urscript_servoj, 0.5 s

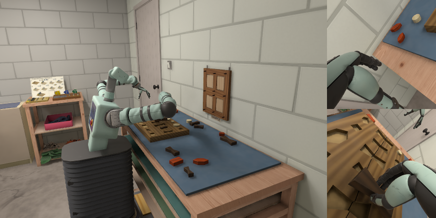R joints 104 66 -71 118 123 -62 10, 455 -47 89, 0 0 -100, 16 99 0, 14, tips 13 26 104, 18 52 105, 4 53 105. L joints 96 116 -74 103 131 -67 13, 498 460 145, -1 -1 -100, -97 25 0, 81, tips 13 10 103, 18 -89 104, 3 -90 105. Torso joints 140. Base. Camera -112 -1420 568, 38 89 -27, 91 -40 -3
servoj([1.8179, 1.1552, -1.2462, 2.0597, 2.1552, -1.0896, 0.1770]) # right
rq_move(212) # right
set_thumb([0.013, 0.026, 0.104]) # right
set_index([0.018, 0.052, 0.105]) # right
set_middle([0.004, 0.053, 0.105]) # right
servoj([1.6718, 2.0248, -1.2858, 1.7905, 2.2927, -1.1771, 0.2305]) # left
rq_move(0) # left
set_thumb([0.013, 0.010, 0.103]) # left
set_index([0.018, -0.089, 0.104]) # left
set_middle([0.003, -0.090, 0.105]) # left
set_torso([0.140])
set_base([0.000, 0.000, 0.0000])

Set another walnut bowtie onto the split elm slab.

servoj([1.9149, 0.8162, -1.2959, 1.9128, 2.0916, -1.0658, 0.2221]) # right
rq_move(255) # right
set_thumb([0.014, 0.043, 0.098]) # right
set_index([0.017, 0.042, 0.101]) # right
set_middle([0.004, 0.046, 0.103]) # right
servoj([1.6732, 2.0264, -1.2844, 1.7921, 2.2939, -1.1786, 0.2320]) # left
set_base([0.000, 0.000, 0.0001])
